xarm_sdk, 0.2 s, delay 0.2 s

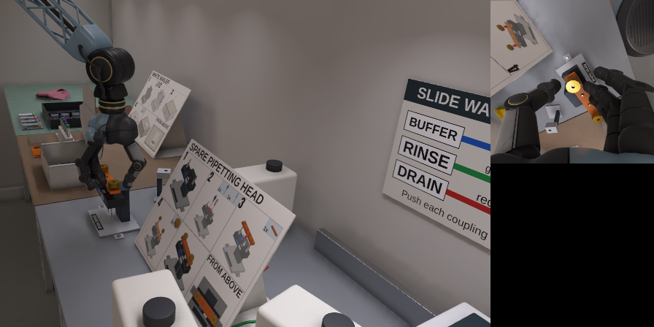R 714 -73 153, -1 0 -100, -89 45 1, 41, tips 0 -33 176, 30 47 178, 0 31 178, -30 47 178. Camera 636 -1048 592, 38 85 -37, 92 -37 8
arm.set_servo_cartesian([713.7, -72.6, 153.4, 179.6, 0.1, -116.8])
arm.set_gripper_position(227)
arm.move_thumb(0.0, -33.3, 175.9)
arm.move_index(30.3, 46.8, 178.1)
arm.move_middle(0.0, 30.6, 178.0)
arm.move_ring(-30.3, 46.7, 178.0)

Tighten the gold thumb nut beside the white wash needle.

arm.set_servo_cartesian([713.5, -72.1, 155.8, 179.7, 0.3, -72.0])
arm.set_gripper_position(224)
arm.move_thumb(0.0, -33.5, 175.6)
arm.move_index(30.3, 47.0, 178.3)
arm.move_middle(0.0, 30.4, 178.0)
arm.move_ring(-30.3, 47.4, 178.3)
